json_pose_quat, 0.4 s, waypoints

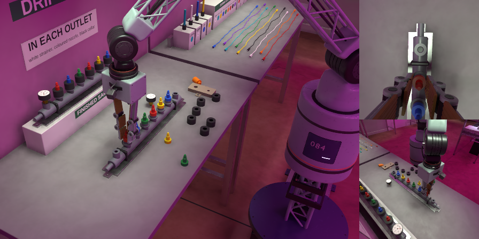R 584 -613 97, 0 0 -100, -11 -99 0, 26. Base. Camera 1437 -3 919, -73 -35 -59, -46 89 4
{"arm": {"position": [0.584, -0.613, 0.097], "rotation": [0.002, -0.999, 0.053, -0.002], "gripper": 0.026}, "base": [0.000, 0.000, 0.000]}

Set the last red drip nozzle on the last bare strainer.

{"arm": {"rotation": [0.000, -0.999, 0.053, 0.001], "gripper": 0.038}}
